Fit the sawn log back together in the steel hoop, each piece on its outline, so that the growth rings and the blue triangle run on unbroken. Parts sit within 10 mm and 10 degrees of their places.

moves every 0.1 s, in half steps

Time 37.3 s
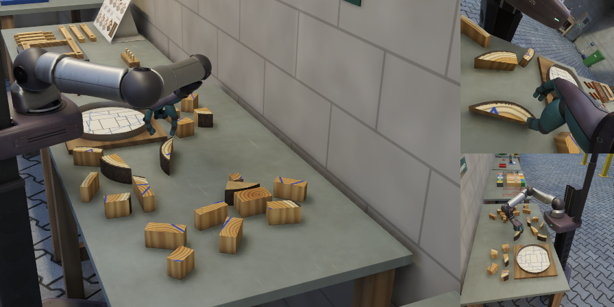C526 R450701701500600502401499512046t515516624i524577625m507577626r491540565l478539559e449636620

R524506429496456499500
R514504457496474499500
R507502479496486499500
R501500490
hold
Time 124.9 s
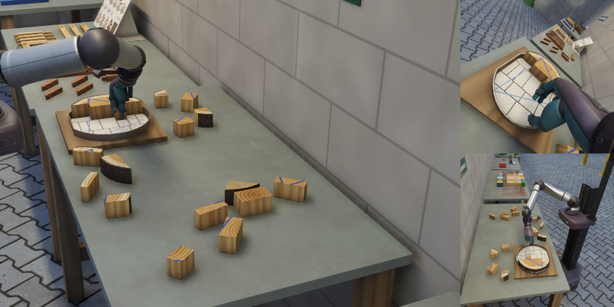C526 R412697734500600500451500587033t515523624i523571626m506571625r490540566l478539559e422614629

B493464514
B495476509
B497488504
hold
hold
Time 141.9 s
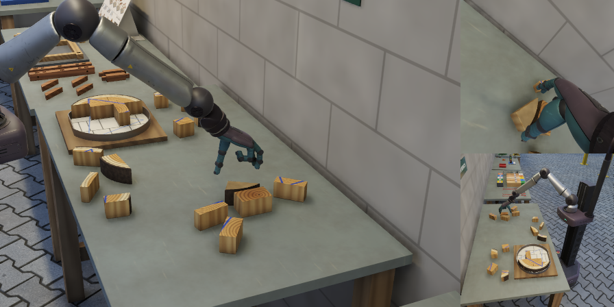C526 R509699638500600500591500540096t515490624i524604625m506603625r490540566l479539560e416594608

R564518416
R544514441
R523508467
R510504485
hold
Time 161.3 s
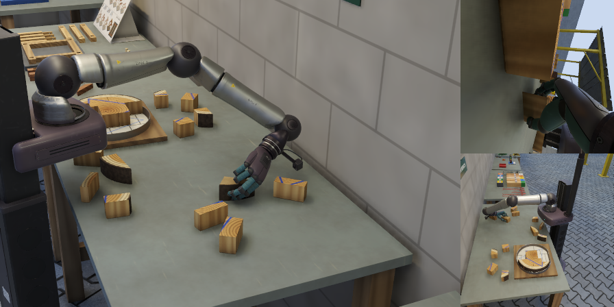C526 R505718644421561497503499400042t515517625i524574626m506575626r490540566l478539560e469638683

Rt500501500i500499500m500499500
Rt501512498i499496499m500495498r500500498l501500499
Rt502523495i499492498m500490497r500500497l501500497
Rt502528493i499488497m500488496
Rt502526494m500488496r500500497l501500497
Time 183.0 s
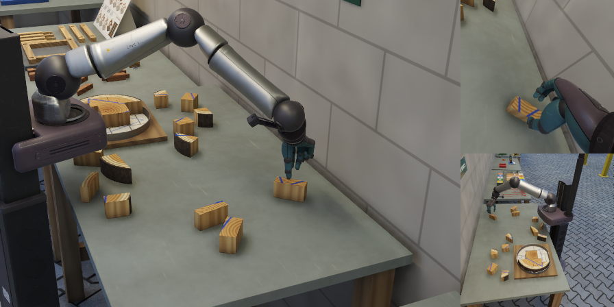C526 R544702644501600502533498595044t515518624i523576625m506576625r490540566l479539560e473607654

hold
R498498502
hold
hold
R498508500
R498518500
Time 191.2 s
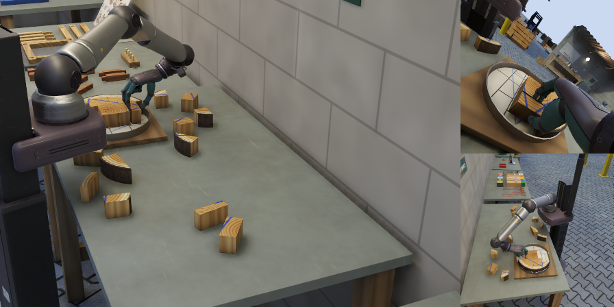C526 R418705767466593486415463463037t514520624i524572625m506572626r490543556l478541551e421622723

R483494492m500501500r500498502l500499501
R489496492t501500500r500499503l500499503
Rr500498507l501498507
hold
Rt501501500r500499504
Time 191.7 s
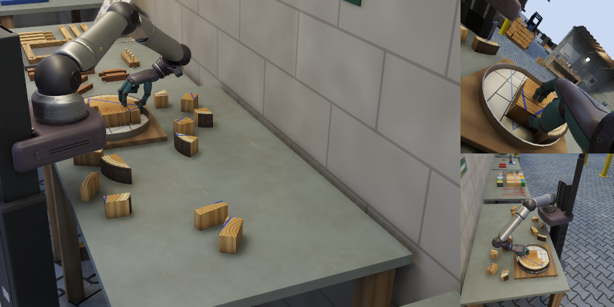C526 R416704766466593486415463463038t514520624i524572625m506573626r490541562l479539557e420619722

Rr500500502
hold
R500496498501500496500r500500501
R496482497509500479500
R493468495518500458500
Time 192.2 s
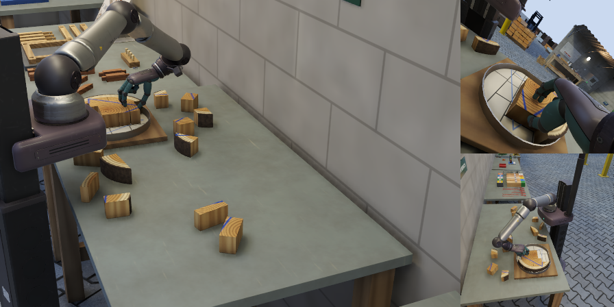C526 R416704766468594487414466463037t515520624i524572625m506573626r490541564l479539558e419617722

R491454493524500445500
R491454491524500445500r500500501l500500501
R495466491518500458500
R499480494r500500502l500500501
Rl500500501
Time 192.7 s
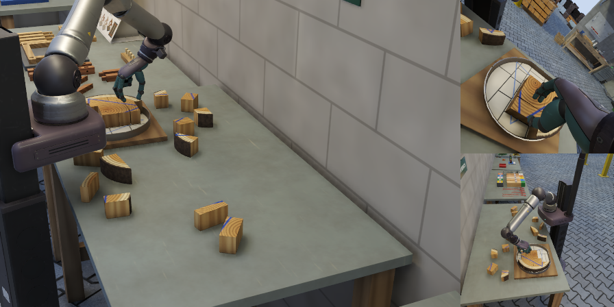C526 R416697766499600500408499461037t515521624i524572625m506573626r490540565l479539559e405597718

hold
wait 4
R498498498
hold
hold
R498500498 B497498500
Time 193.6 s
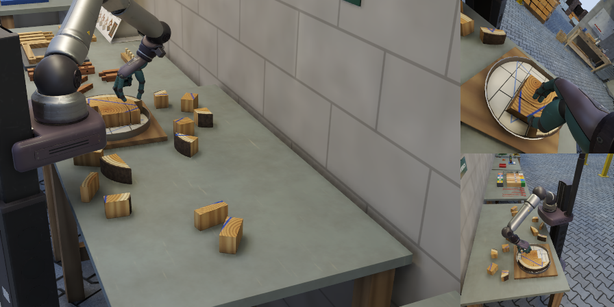C526 R416697766500600500408500461037t515521624i524572625m506573626r490541566l479539559e404596717

B487493500
R499498496 B474487499
B462480499
R497494494 B454475499
B449472500
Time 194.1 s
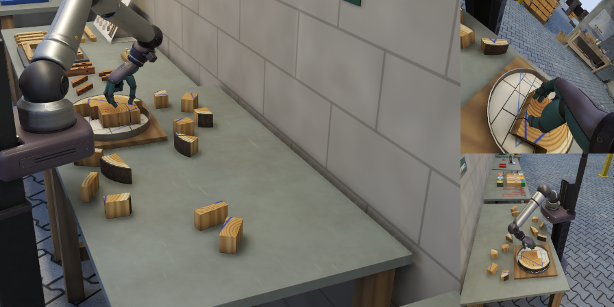C526 R409697750500600500408500461037t515521624i524572625m506573626r490541566l479539559e397595701

B449472499
B452474499
B459478499
B469483500
B481490500
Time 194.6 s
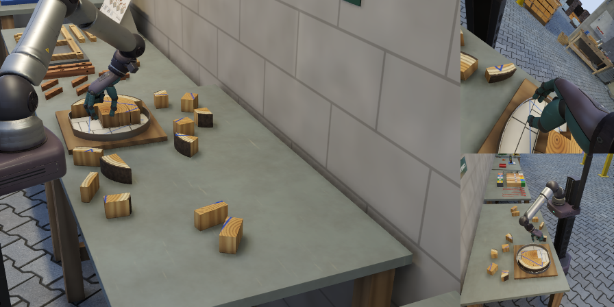C526 R399697724500600500408500461037t515521624i524572625m506573626r490541566l479539559e387596676

hold
hold
hold
hold
hold
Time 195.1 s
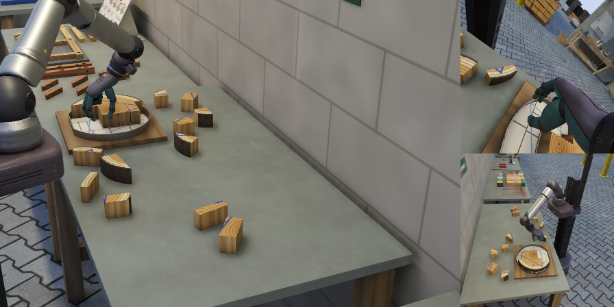C526 R399697724500600500408500461037t515521624i524572625m506573626r490541566l479539559e387596675

hold
hold
hold
R504500482500500502500t500492500i500509500m500508499
R511500461499500504500t500480500i500521500m500520499
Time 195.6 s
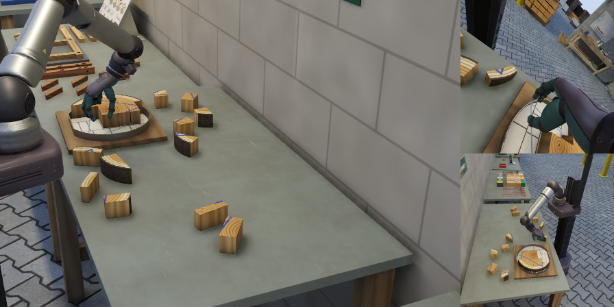C526 R399697723500600500408500461039t515520624i524574625m506575626r490541566l479539559e387596674

R523500422497502506500t500479500i500521500m500520500
R534498386497504506500
R542498358497504506500m500505500
R546498343497504506500
R547498337
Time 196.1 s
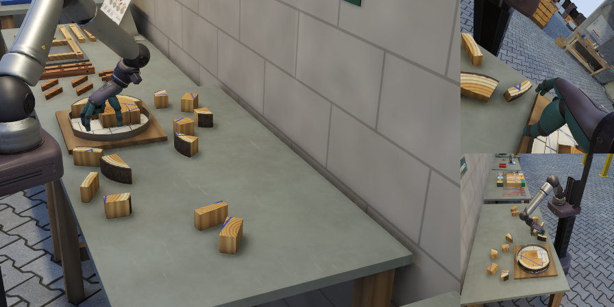C526 R405697702496600499407496463081t515499624i524595625m506595625r490541566l479539559e389587668

R545498335500504502500
R545498335
R545498335500504500500
R545498335498504500500
R545498335498504500500
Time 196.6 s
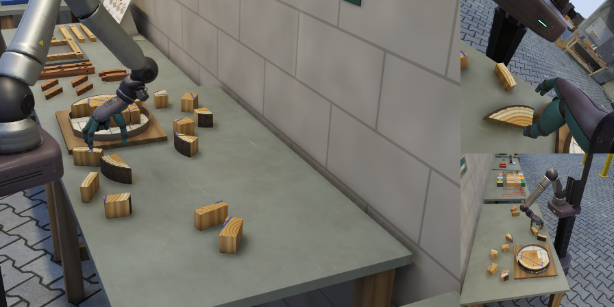C526 R414697670495600499406495466081t515498624i524595625m506595625r490541566l479539559e394577659

R547498335498504500500
R547500335498504500500
R545504337
R544510339500504500500e563498464
R541514350
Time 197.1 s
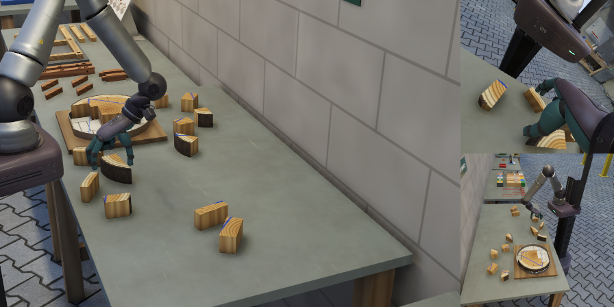C526 R423698638495600499405495468081t515498624i524595625m506595625r490541566l479539559e403574651

R536518370500504500500e558520486
R526518401e542528506
R515516431e526528514
R509510461498500500500e517520510
R505506478
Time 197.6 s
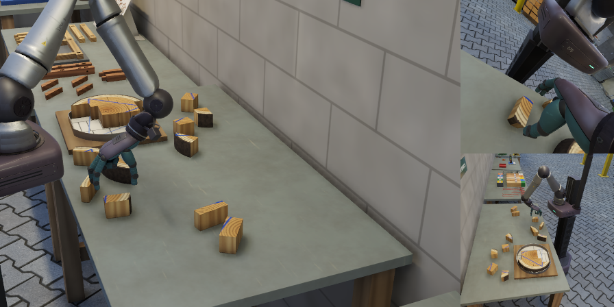C526 R428701620495600499405495470081t515498624i524595625m506595625r490541566l479539559e412578651

hold
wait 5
R500500500
hold
hold
hold
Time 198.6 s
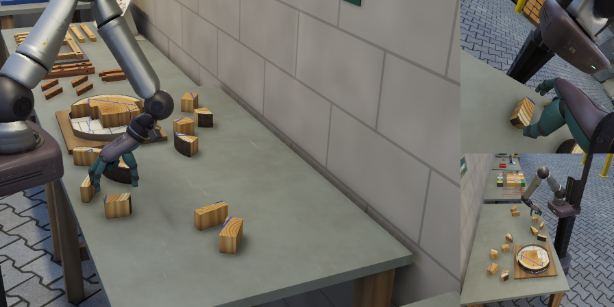C526 R429702619495600498405495470081t515498624i524595625m506595625r490541566l479539559e412579651

R500508498
R500516498
R500528500
R500536500t500506500i500494500m500495500
R500540500
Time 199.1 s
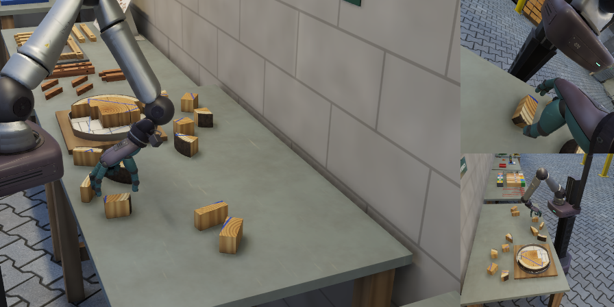C526 R429706619495600498405495470076t515501624i524592625m506592625r490541566l479539559e414581652

R500538498i500494500m500495500
R500528498t500505500i500494500m500495500
R498520498t500505500i500494500m500495500
Rt500505500i500494500m500495500
Rt500501500i500499500m500499500
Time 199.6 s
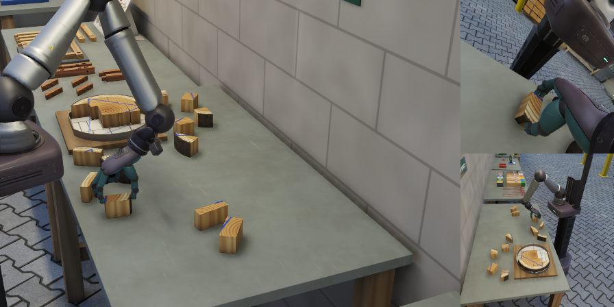C526 R429711619495600498405495470066t515505624i524586625m506586625r490541566l479539559e418586654

R500502498t501511500i499495500m500496499r500500499l500500499
Rt501522499i499490500m500491499r500500497l501500497
Rt502529497i499486499m500488498
Rm500488498r500500497
Rt502528497i499485499m500487498r500500497l501500498
Rl500500498
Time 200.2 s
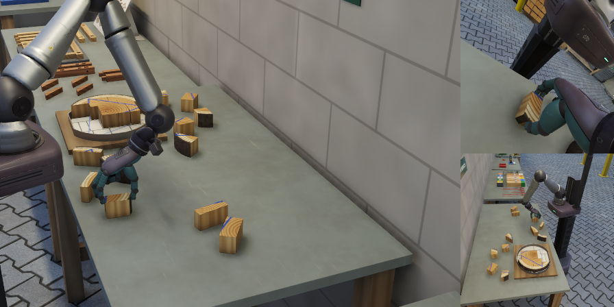C526 R429711619495600498405495470063t515507624i524585625m506586625r490540562l479539556e418586654

R498498498r500500497l500500498
R498486498t502528496r500500497l500500498
R498470500
R492448513500510500500r499501497l500501498
R485430534500522500500
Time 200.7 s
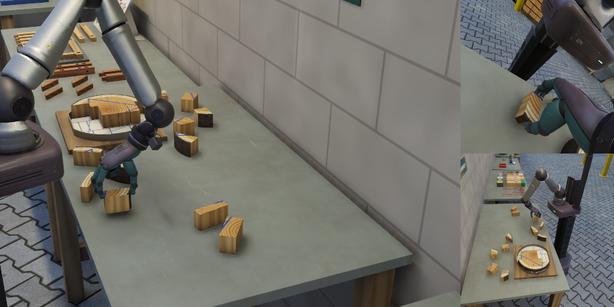C526 R429706620495600499404495472063t515507624i524585625m507586625r490541558l479540553e416583653

R468416570500546500500
R453414607500568500500r500501499l500501499
R441426633500584500500
R435442649502594500500
R432464656502598502500r500501499l500501499
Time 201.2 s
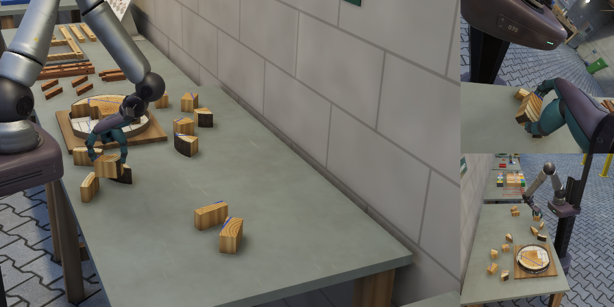C526 R419692643496600500402496520063t515507624i524585625m507586625r490542557l478541551e401571648

R432480658502600502500
R432490658502602502500
R432494658502602500500
R430496658502604500500
R430498658502604500500
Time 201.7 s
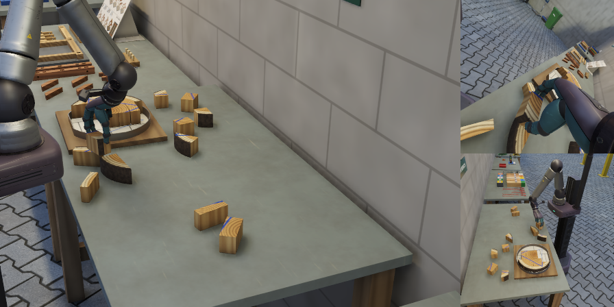C526 R406690675497600503437496577063t515507624i524585625m507586625r490542556l478542551e388564644

R432498658502604500500
R432498656502602500500
R432498656502602500500e408500506
R430498654502602500500e390514519
R428500654500604500500e365532530
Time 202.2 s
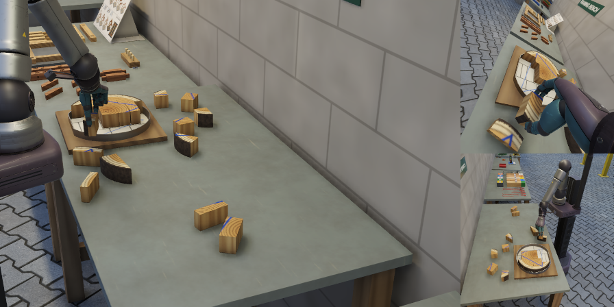C526 R394690707500600505500495600063t515507624i524585625m507586625r490542556l478542551e372563644

R426500653500604500500
R425500653500602500500
R422498655500602500500
R420496659502600500500
R420496657502600500500e374636564
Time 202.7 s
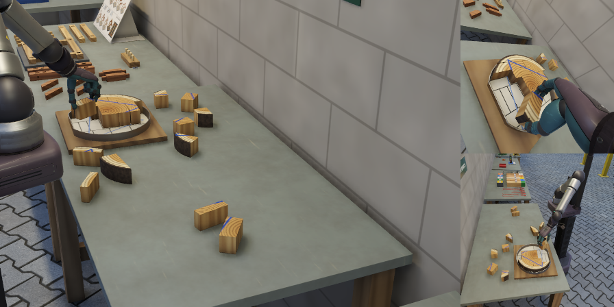C526 R382690739503600503564496576063t515507624i524585625m507586625r490542556l478542551e342577653

R426498643502590498500e414640571
R435500622500580498500
R452502588500560498500
R468500560500542500500
R482500532
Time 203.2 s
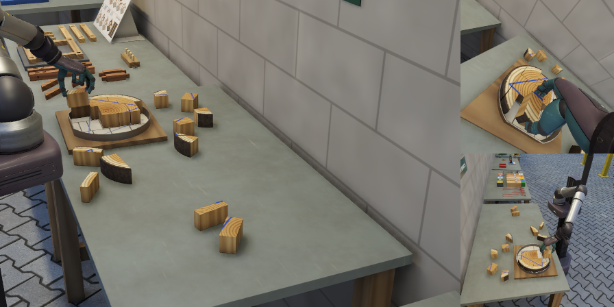C526 R371690760505600502592495540063t515507624i524585625m507586625r490542556l478542551e332600665

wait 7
R501496496
hold
hold
R500496498
hold
hold
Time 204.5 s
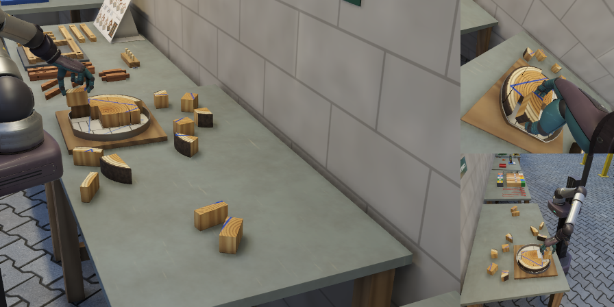C526 R371690761504600502593495537063t515507624i524585625m507586625r490542556l478542551e332602667

hold
R500510500500504500500
R498522502
R498532502500504500500
R500534502
R503530505
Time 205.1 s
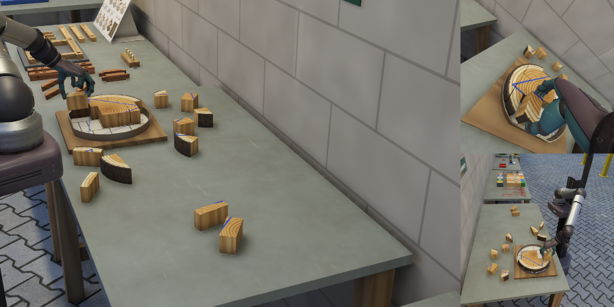C526 R370694762504600501593495536063t515507624i524585625m507586625r490542556l478542551e332606669

R505522509
R507516507502502498500
R505512505
R502516502503500496500
R498522500503500494500
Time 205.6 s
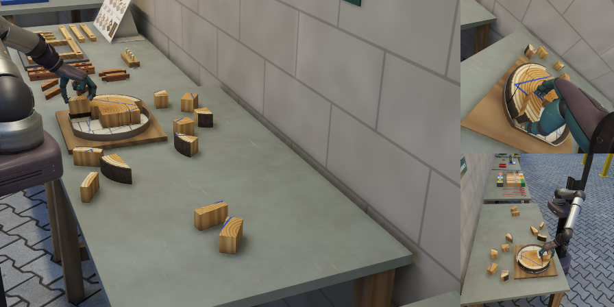C526 R371698763505600502594495535063t515507624i524585625m507586625r490542556l478542551e333610671

R494524499503500492500
R492520499503500490500
R494516497503500492500
R496512497503500494500t501521498i499489500m499490499
R498508498t500507500i500496500m500497500
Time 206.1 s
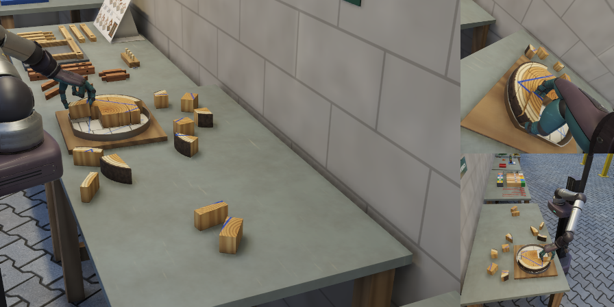C526 R371703764510599504593489535063t515507624i524585625m506586625r490542556l478542551e330614671

R498506498t500499500i500501500m500501500
Rt500497500i500503500m500503500
R498500498500500498500t500496500i500505500m500505500
R499498496504500488500t500496500i500505500m500506500r500500503l501498504
R499498496507500481500t500497500i500503500m500504500r500499504l500499503
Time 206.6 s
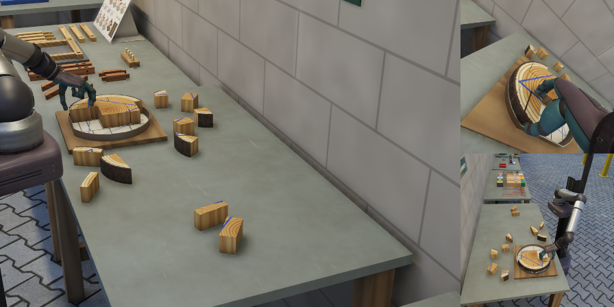C526 R370704764512599504593487535073t515503624i524591625m506591625r490542556l478541551e329616670

R501498496509500481500t500499500m500500499r500498507l501498506
R504498499t500501500m500499500r500500504l500499503
Ri500499500r500500504l500500503
R506498501r500500502l500500502
R504498499500500500500r500500502
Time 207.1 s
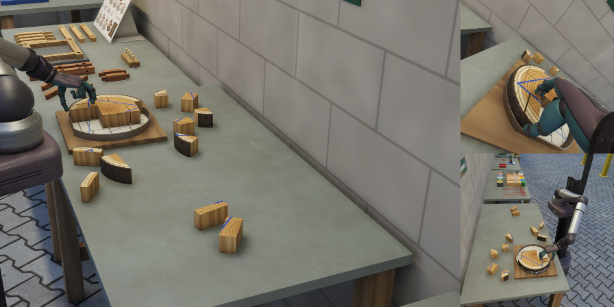C526 R371704764520598508591478534074t515502624i524591625m506592625r490541564l478540557e325619669

Rr500500502
Rl501500501
Rr500499501
Rr500499501
Rl500499501
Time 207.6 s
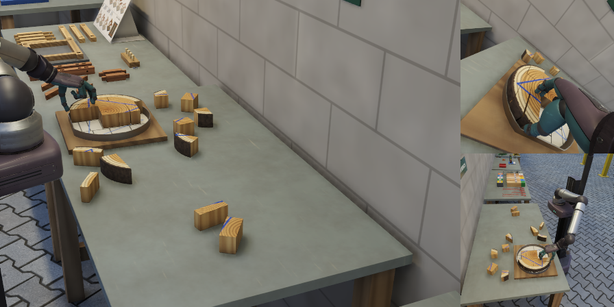C526 R371704764520598508591478534074t515502624i524591625m506592625r490540566l479540559e325619669

R500496498
R500482498497500508500
R505468497494500513500t500506500i500495500m500494500
R514460486493500519500t500510500m500489500
R527462467493502521500t500505500i500495500m500495500
